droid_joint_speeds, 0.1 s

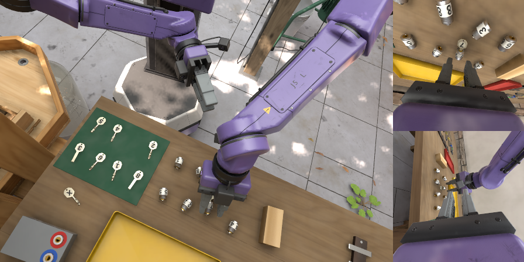R joints 86 -5 71 108 -35 95 -11, 419 224 132, 82 55 -11, 11 4 99, 22. L joints 124 41 34 94 -75 -47 64, 626 295 45, 43 3 -90, -7 100 0, 30. Torso joints 591. Camera 714 196 589, -43 3 -90, -24 96 15

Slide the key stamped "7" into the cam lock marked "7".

[0.00, 0.00, 0.00, 0.00, 0.00, -0.01, 0.00, 0.77, 0.42, 0.24, 0.04, 0.33, 0.17, -0.41, 0.07, 0.68, -0.001]
